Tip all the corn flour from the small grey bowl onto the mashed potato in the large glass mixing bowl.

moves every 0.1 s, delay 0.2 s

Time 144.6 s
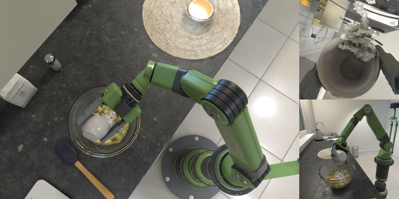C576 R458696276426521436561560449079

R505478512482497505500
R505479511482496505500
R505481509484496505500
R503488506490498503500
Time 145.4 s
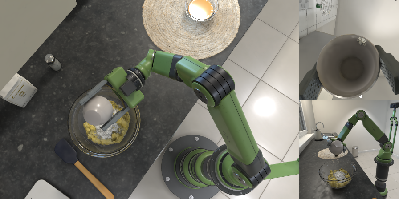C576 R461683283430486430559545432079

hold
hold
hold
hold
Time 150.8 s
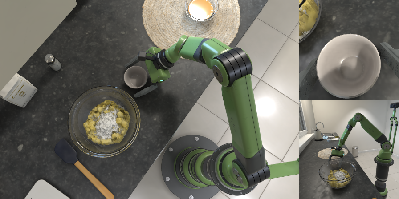C576 R484740326430567477469500595103

R510472504
R516460505
R520453507
R523451508
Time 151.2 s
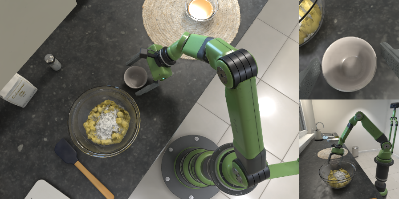C576 R486734327430567477469500595104

R524453509
R522459508
R518468506
R510482503
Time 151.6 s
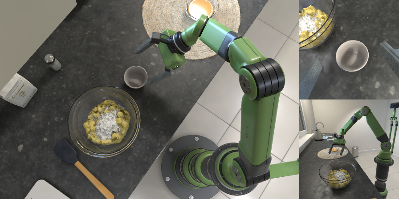C576 R496713331430568478470500595104

R503494501
R500500500
hold
R500500500
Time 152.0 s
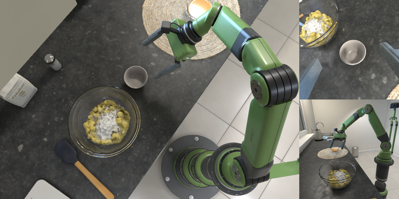C576 R501705332430568478469500595104

hold
hold
hold
hold
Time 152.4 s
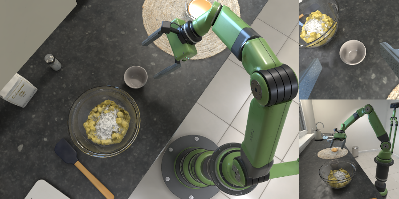C576 R501705332430568477469500595104

hold
hold
hold
hold
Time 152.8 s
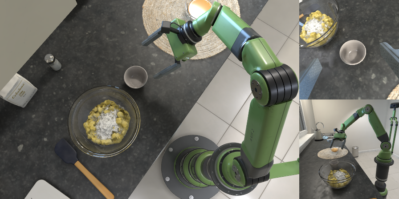C576 R501705332430567477469500595104

done
